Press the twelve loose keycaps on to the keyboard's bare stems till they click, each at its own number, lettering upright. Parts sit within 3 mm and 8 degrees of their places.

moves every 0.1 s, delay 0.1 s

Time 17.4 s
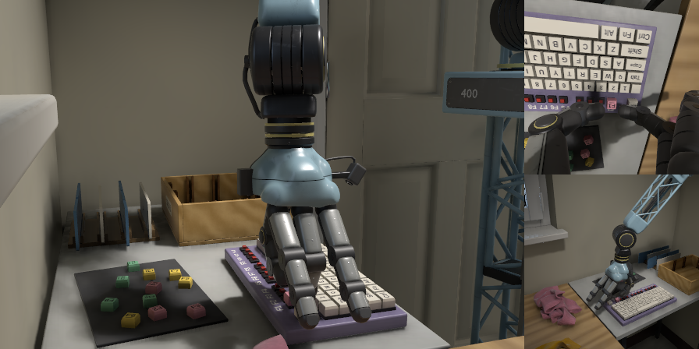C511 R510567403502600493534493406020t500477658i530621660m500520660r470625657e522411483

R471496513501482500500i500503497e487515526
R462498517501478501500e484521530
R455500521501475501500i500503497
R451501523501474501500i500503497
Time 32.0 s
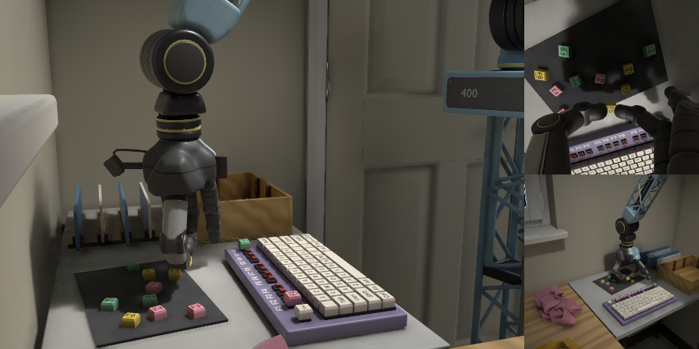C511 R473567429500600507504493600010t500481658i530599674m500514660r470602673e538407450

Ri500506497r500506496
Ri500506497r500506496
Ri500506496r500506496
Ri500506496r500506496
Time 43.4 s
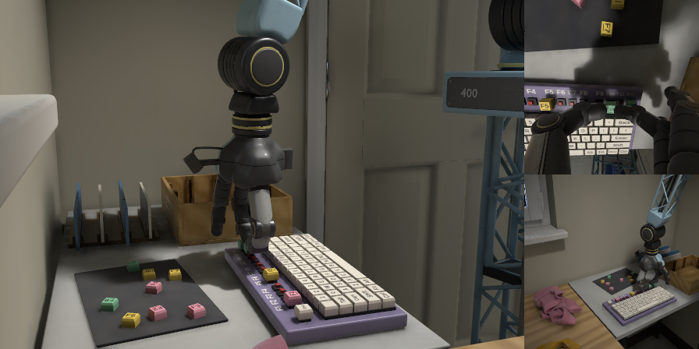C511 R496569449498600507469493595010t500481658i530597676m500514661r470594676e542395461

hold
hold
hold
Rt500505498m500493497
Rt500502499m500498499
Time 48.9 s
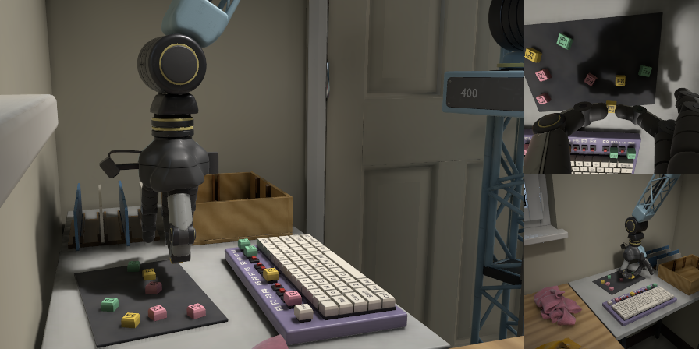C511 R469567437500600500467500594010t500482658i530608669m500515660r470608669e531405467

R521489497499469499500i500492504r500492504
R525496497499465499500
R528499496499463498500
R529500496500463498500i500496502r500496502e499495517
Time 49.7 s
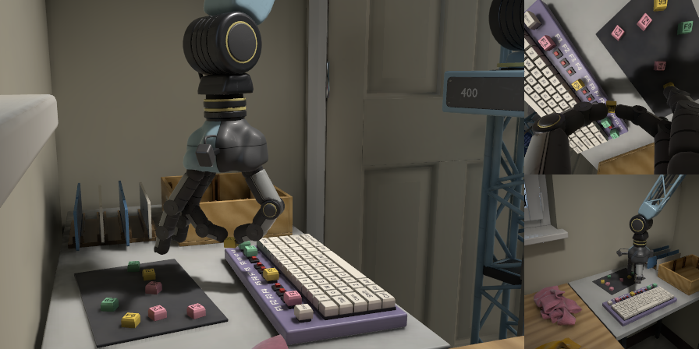C511 R491562434504600499402504521010t500482658i530595676m500515660r470595676e534396479

R520502498501471498500e497501507
R514503498500479499500
R509502498500486499500
R505501500500493499500
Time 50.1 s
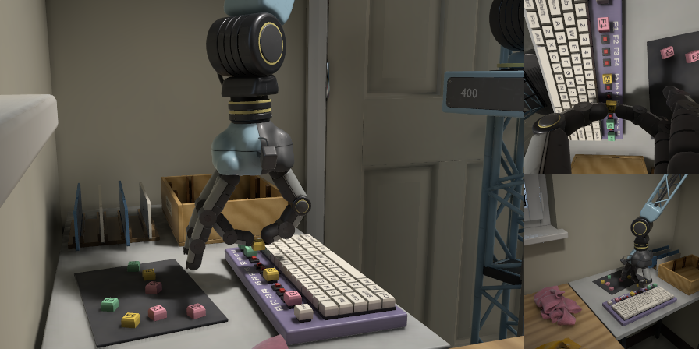C511 R500562433505600501403505477010t500482658i530595676m500515660r470595676e533396482

R502501500
hold
R500500500500500500500
hold
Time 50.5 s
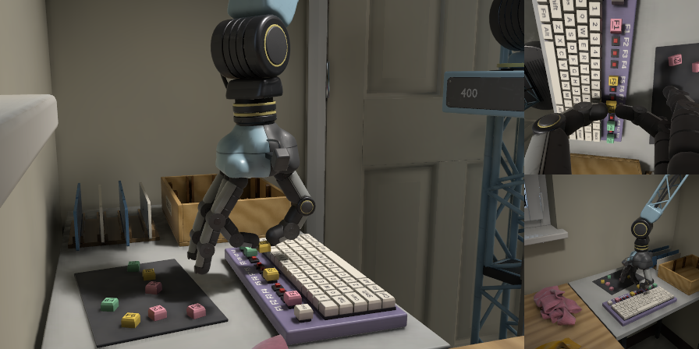C511 R501563433506600502405506471010t500482658i530595676m500515660r470595676e533396482

R500502500
R499506499
R499509499500499500500
R500511499
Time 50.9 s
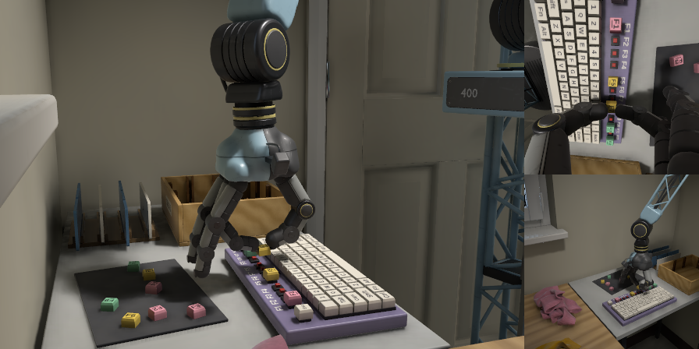C511 R501565432506600502405506470010t500482658i530595676m500515660r470595676e532397481

R500511500
R500509500
R500506500
R501503500
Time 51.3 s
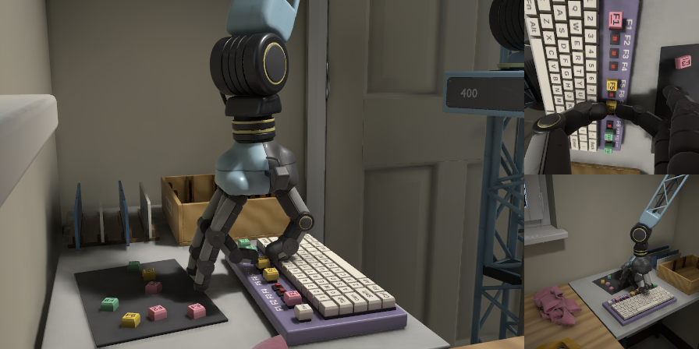C511 R501569432506600502405506470010t500482658i530595676m500515660r470595676e530400480

R500502500
R500501500
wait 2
Rt500503499m500495498
Rt500499500m500499500
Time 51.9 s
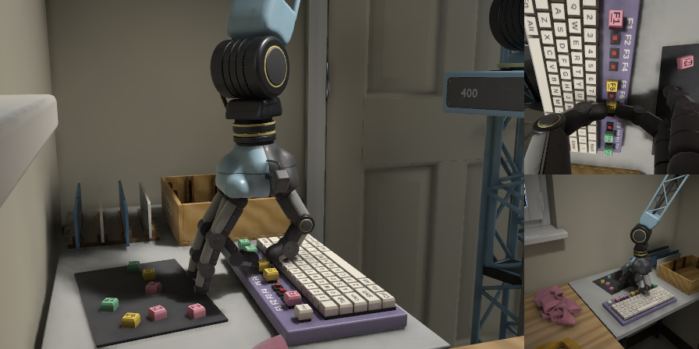C511 R501570432506600502405506470010t500482658i530595676m500515660r470595676e530401479

Rm500501500
hold
Rt500498500m500502500
Rm500502500
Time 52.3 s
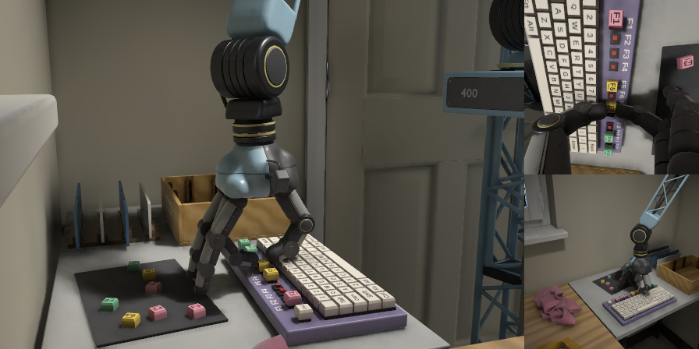C511 R501570432506600502405506470011t500481658i530595676m500516660r470595676e530401479

Rt500495500m500504500
Rt500495501
Rt500494501
hold
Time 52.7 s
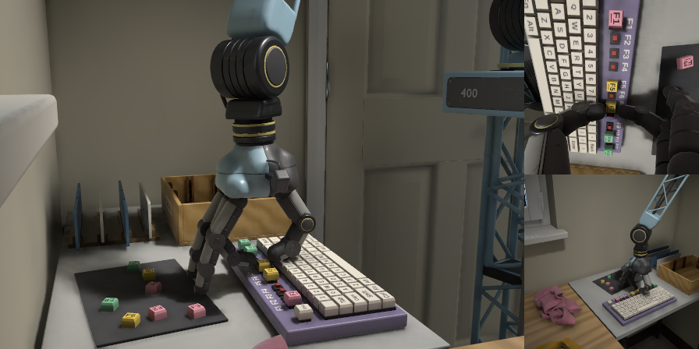C511 R501570432506600502405506470017t500479657i530595676m500519660r470595676e530401479

R500499500t500496501
R500496500
R497492499500497500500
R491488496500493501500t500501500i500512493r500512493
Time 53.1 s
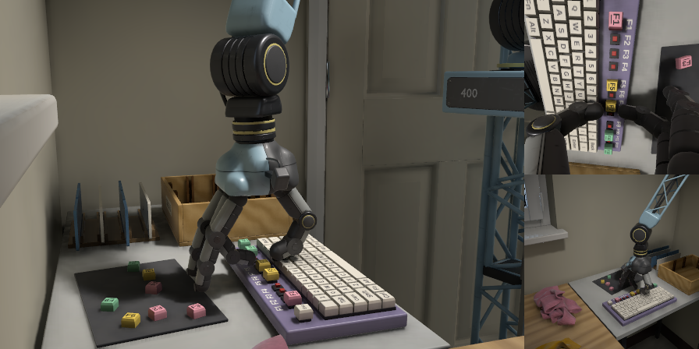C511 R501568432506600502405506469021t500475658i530595676m500520660r470595676e530400479

R483489492500487501500t500503500i500517491r500517491
R474493488500479501500i500517490r500521487
R465497484500474501500i500516489r500516489e483519511
R458499481499471501500i500513490r500513490e479526511
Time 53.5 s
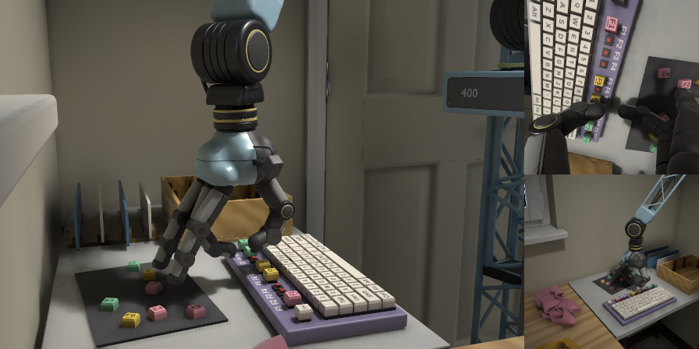C511 R492564428504600503416505447019t500477658i530611668m500520660r470613667e529401482

R454500480499469501500i500511491r500509493e479530508
R452500479499468501500i500507494r500506495e480532506
R452501478498468502500e480534505
R453501479498469502500e481535503
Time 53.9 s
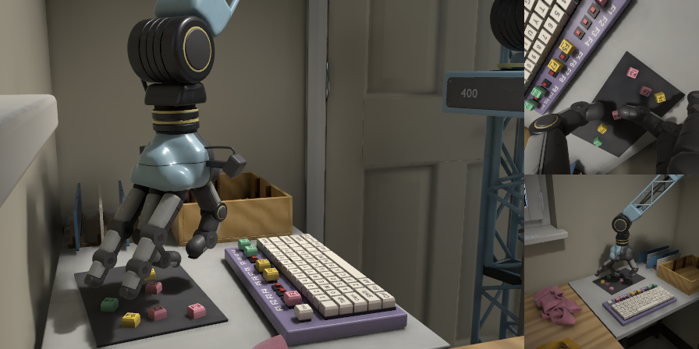C511 R472564419502600503449503414019t500477658i530623658m500520660r470623658e520414486

R458503481498471501500r500501499e483535501
R465507484499474501500e486533499
R475509489499479501500
R484508493499486501500
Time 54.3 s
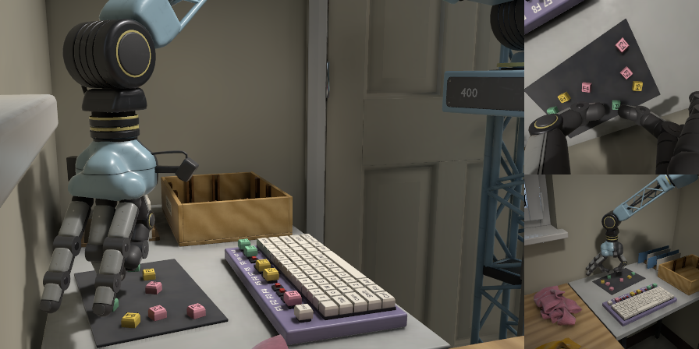C511 R455566411501600501489501401019t500478658i530624657m500520660r470624657e512430487

R492505496499493501500
R497502499
hold
R500500500500500501500
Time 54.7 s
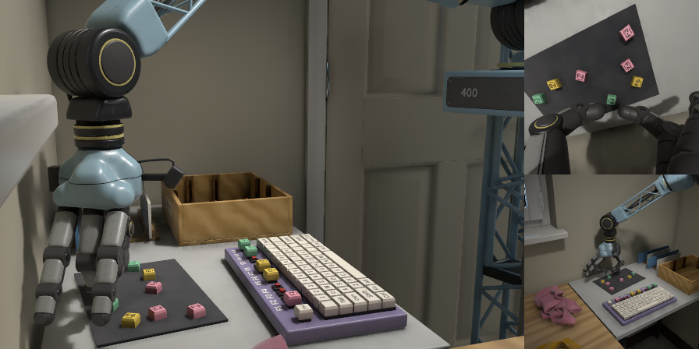C511 R451568409501600500499500400019t500477658i530624657m500520660r470624657e510435486

hold
R500503500
R500508500
R500512499
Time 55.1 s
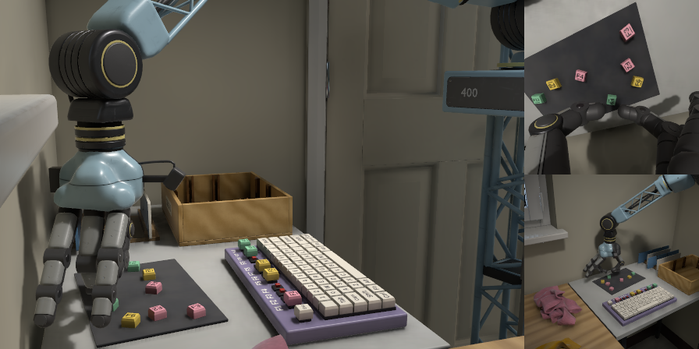C511 R451569409500600500499500400019t500477658i530624657m500520660r470624657e510435486

R500514499
R500512500
R501508500
R501504500
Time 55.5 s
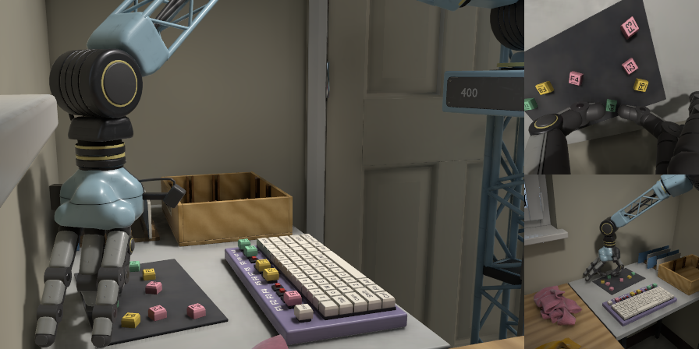C511 R451575409500600500499500400019t500477658i530624657m500520660r470624657e509439484

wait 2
R500500500
hold
Rt500504500m500496500
Rt500505500m500495500
Rm500495500
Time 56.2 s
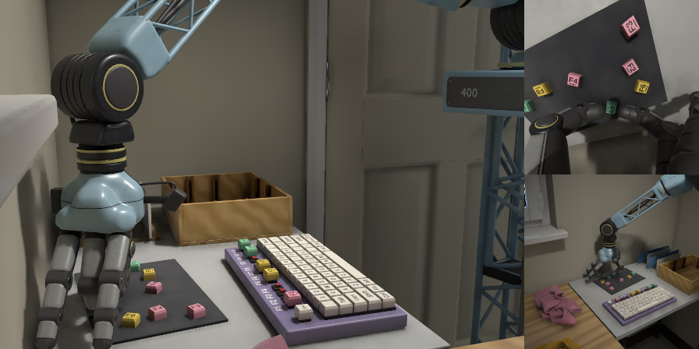C511 R451575409500600500499500400016t500479658i530624657m500518660r470624657e509439484

Rt500504500m500494500
Rt500499499m500499499
Rt500501498i500499501m500496497r500499501
Rt500503497i500495504m500493496r500493506
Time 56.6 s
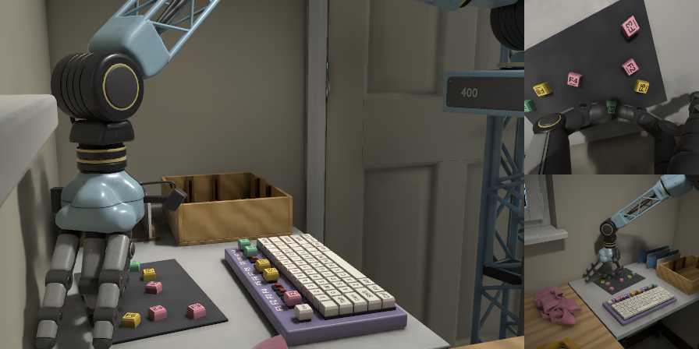C511 R451575409500600500499500400010t500481658i530624657m500515661r470624657e509439484

Rt500503498i500493506m500495498
R500498500t500504498i500492506m500494497r500492506
R500494500t500505498i500492506m500493497r500492506
R501487501500502500500i500492506r500492506
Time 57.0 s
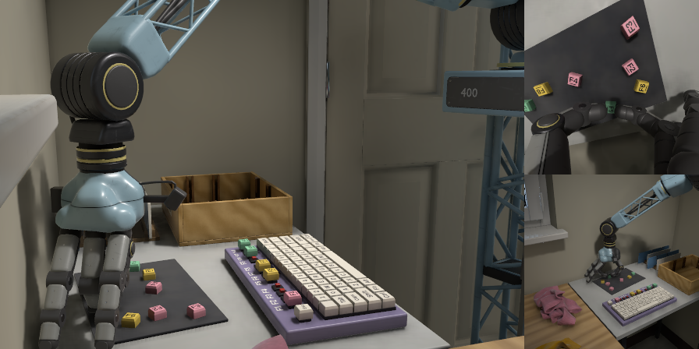C511 R451575409500600500499500400010t500481658i530617663m500514660r470617663e509439484

R504479503500504500500t500506497i500492505m500492496r500492505
R509475506500508500500i500492505m500491496r500492505
R515476511500513500500i500492505r500492505e509472510
R523482517501519499500i500492505r500492505e512469510
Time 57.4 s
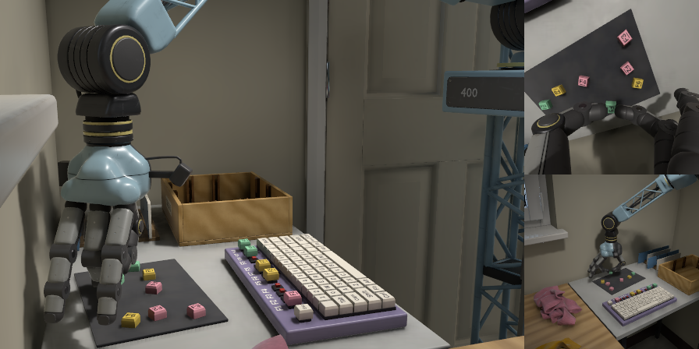C511 R454566411500600500490500401010t500481658i530608669m500515660r470607670e511432486

R530489523501525499500i500492504r500492505e514467508
R536495526501528499500i500492504r500493503e516466506
R539498528501528499500i500493504e517467504
R541499529501528498500e517469503
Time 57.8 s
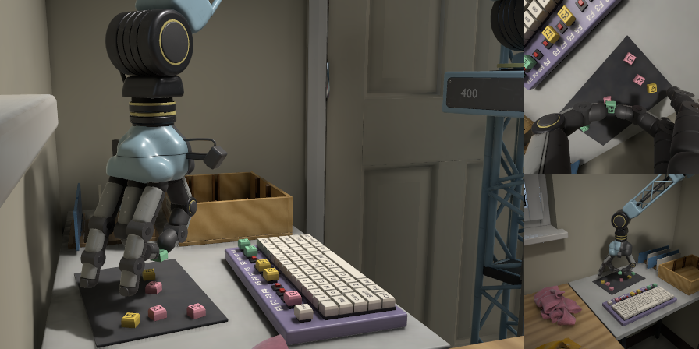C511 R468562422500600501454501411010t500481658i530599674m500514660r470598675e518417489

R541499530501529498500r500497501e518471502
R540500530502529498500e518473501
R538500528501528498500
R534501524501526498500
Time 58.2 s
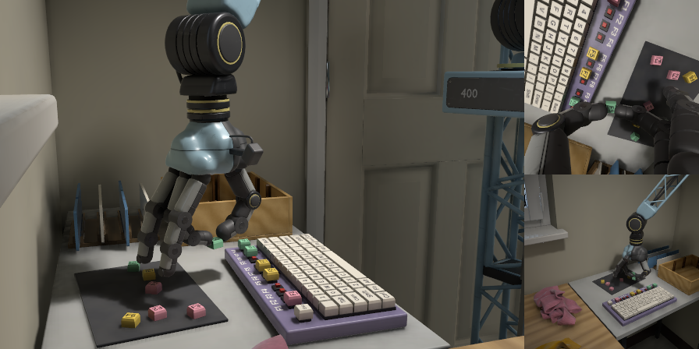C511 R486562435503600503420504440010t500481658i530595676m500514660r470595676e526403490

R528502521501523498500
R520502514501517498500
R512502509500511499500
R506501505500506499500
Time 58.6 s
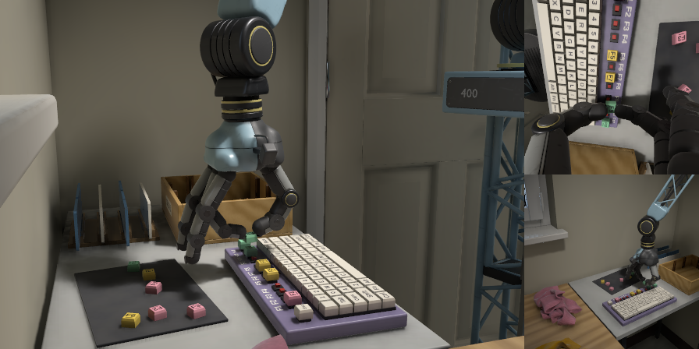C511 R496562443505600502406505467010t500481658i530595677m500514660r470595676e532396489

R503501502
hold
hold
hold
R500503500
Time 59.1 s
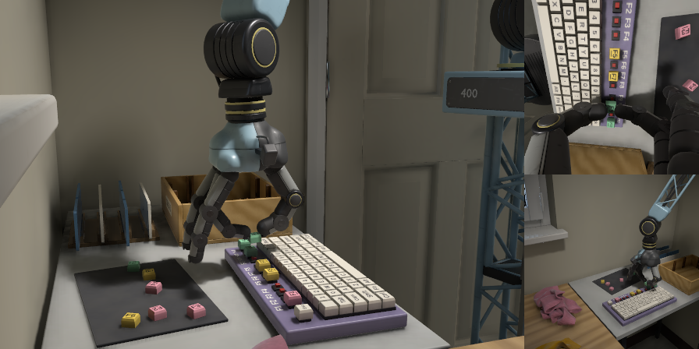C511 R497563444506600502405506470010t500481658i530595677m500514660r470595676e532395489

R499508499
R499511499
R499512500
R500509500
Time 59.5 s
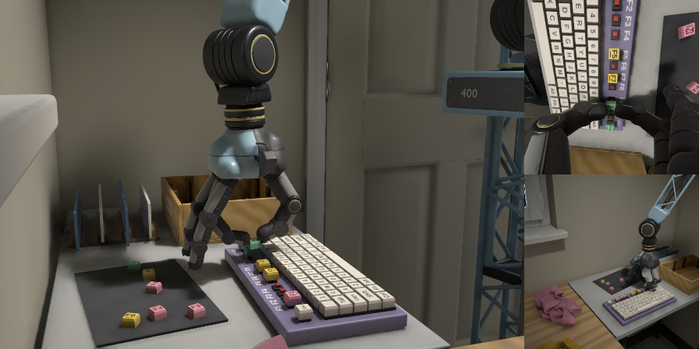C511 R497566443506600502405506470010t500481658i530595677m500514660r470595676e530398488

R500507500
R500504500
R500503500
hold
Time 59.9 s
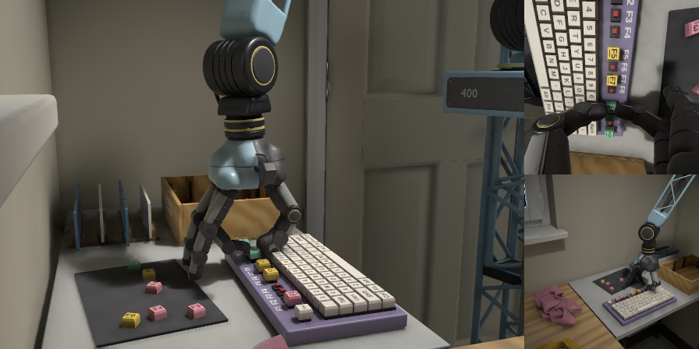C511 R497569443506600502405506470010t500481658i530595677m500514660r470595676e529400487

hold
R500500500
hold
Rt500504498m500493497
Rt500501499m500498499
Rt500499500m500501500
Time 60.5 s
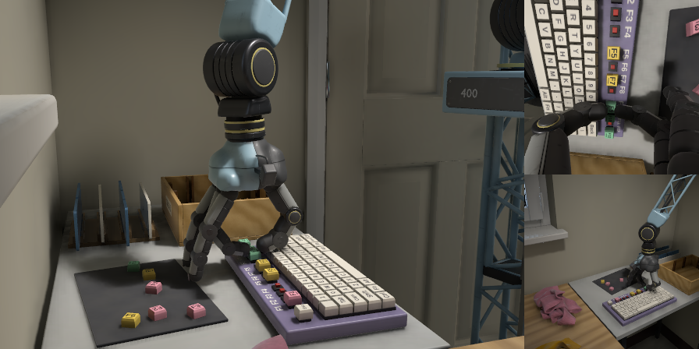C511 R497570444506600502405506470010t500481658i530595677m500514660r470595676e529400487

hold
Rt500498500m500502500
hold
Rt500496500m500503500
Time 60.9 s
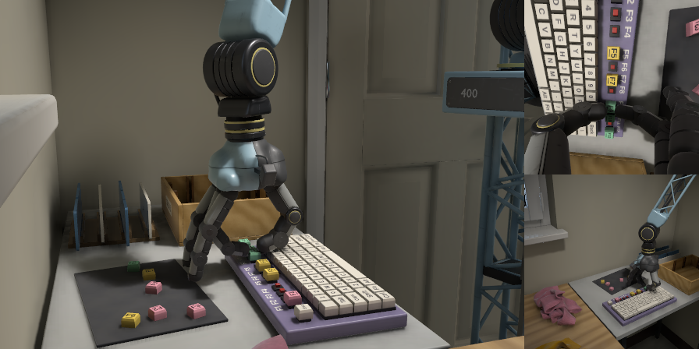C511 R497570443506600502405506470012t500480658i530595677m500516660r470595676e529400487

Rt500496500
Rt500496500
Rt500496501
hold
R500497500
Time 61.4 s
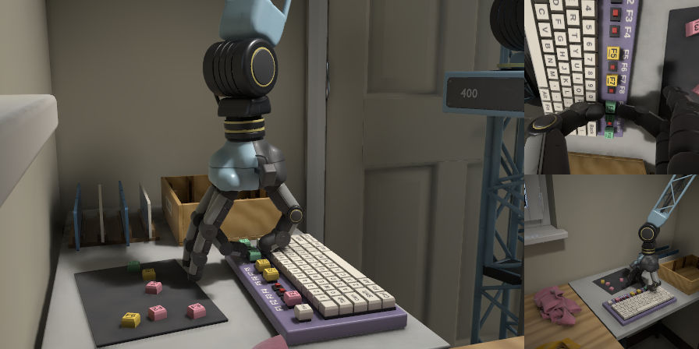C511 R497570443506600502405506470018t500477657i530595677m500518661r470595676e529400487

R499494500
R494490499t500501501i500508496m500501500r500509496
R487488498500500501500t500503500i500517491r500519490e501497507
R477491497i500522486r500520489e496503508
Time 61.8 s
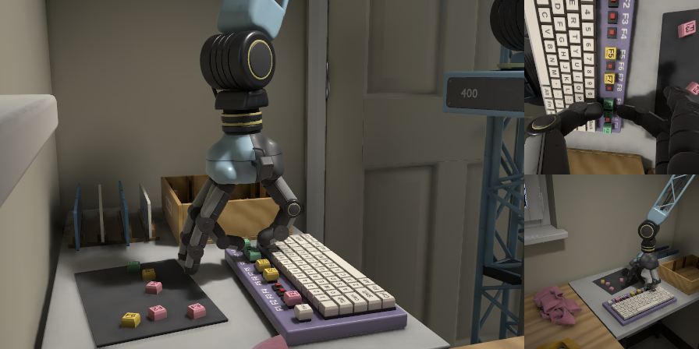C511 R495566443506600502405506470020t500475658i530598675m500518661r470599674e530399488

R469496496500499501500i500520486r500518488e492509507
R461499494499499502500i500514489r500513490
R457499494i500509493r500509492
R456500495499500502500t500501500i500505496r500506495
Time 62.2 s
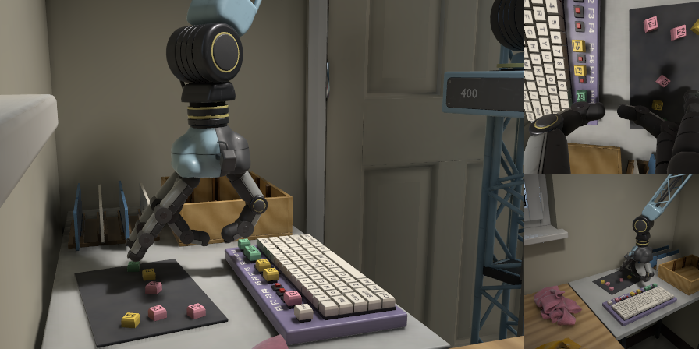C511 R481564441504600501405504469018t500478658i530621660m500519661r470620661e527402491

R457502494
R462505494500499502500
R469508495500499503500
R478508497
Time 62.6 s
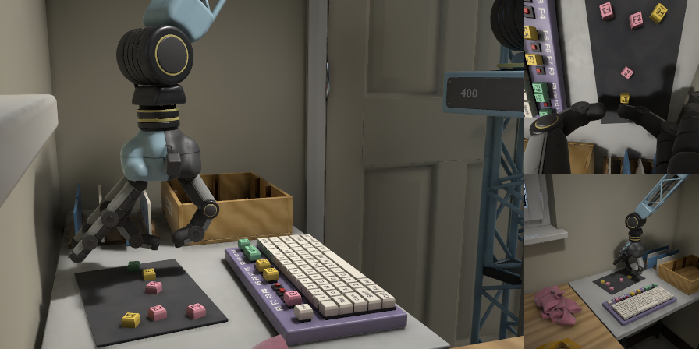C511 R463566438502600501405502468017t500479658i530625657m500519661r470625657e521411491

R487506499
R494503500
hold
hold
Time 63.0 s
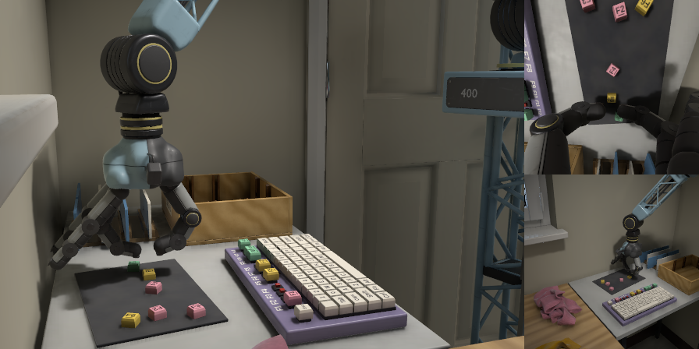C511 R458568437501600501405501468017t500479658i530625657m500519661r470624657e518416490

hold
R501506499
R501511497e496508500
R501514498
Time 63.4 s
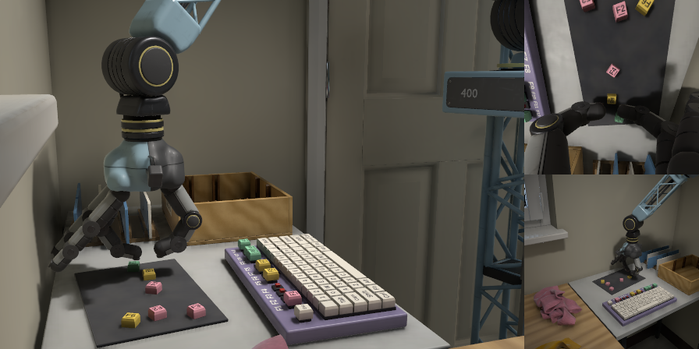C511 R458570437500600501405500468017t500479658i530625657m500519661r470624657e518416489

R500513499
R500510499
R500507499
hold
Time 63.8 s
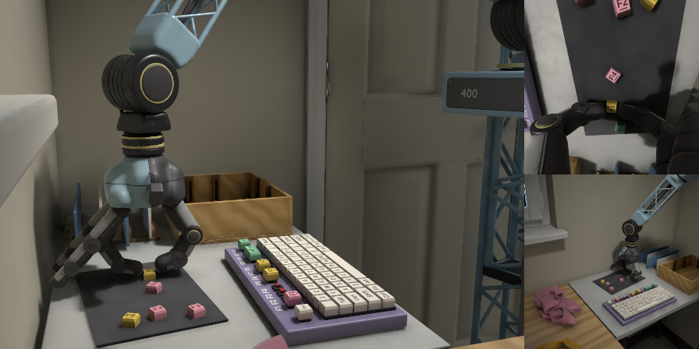C511 R458575436500600501405501468017t500479658i530625657m500519661r470624657e516420489

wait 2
Rt500503500m500496500
Rt500505500m500494500
hold
Rt500504499m500494499
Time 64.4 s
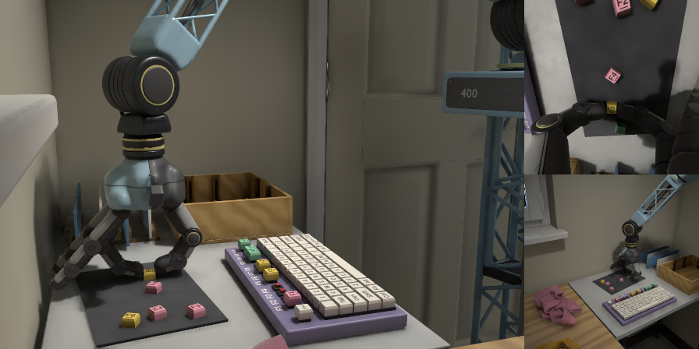C511 R458575436500600500405500468013t500480658i530625657m500516661r470624657e516421488

Rt500500499m500498498
Rt500502498i500498502m500494497r500498501
Rt500503497i500494505m500492495r500494505
Rt500504497i500491507r500493506
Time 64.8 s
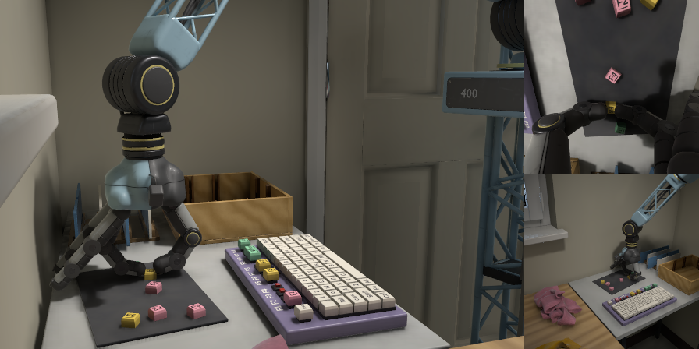C511 R458575436500600500405500468010t500481658i530624658m500515661r470623659e516421488

R500497500t500506497i500491507m500491495r500492506
R500494500i500492506r500492506
R502488500i500492505r500492506
R506480500i500492505r500492505
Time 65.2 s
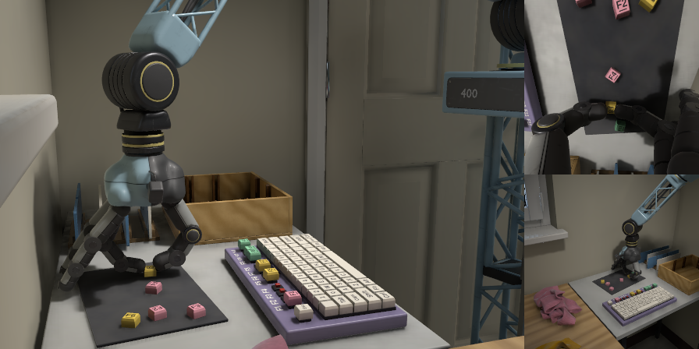C511 R458573436500600500405500468010t500481658i530613666m500514660r470614666e516420489

R514475500i500492505r500492505
R525475500500500499500i500492505r500492505
R535482500500501498500i500492505r500492505
R543489500501501497500i500493504r500492504
